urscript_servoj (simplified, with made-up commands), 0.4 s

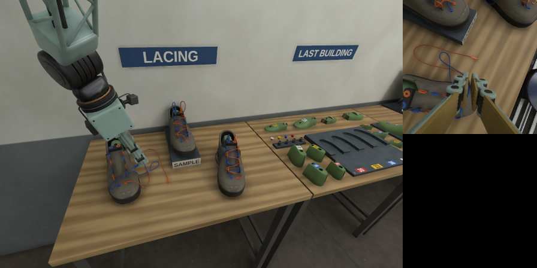R joints -23 41 98 -25 44 115, 805 229 157, 12 -27 -96, -95 -29 -3, 5. Torso joints 162. Camera 305 176 585, 79 -25 -56, -28 -96 3
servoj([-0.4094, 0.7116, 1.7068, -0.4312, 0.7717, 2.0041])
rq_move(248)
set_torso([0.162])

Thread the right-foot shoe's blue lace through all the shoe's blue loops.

servoj([-0.4715, 0.8376, 1.4459, -0.4147, 1.1034, 2.4128])
rq_move(255)
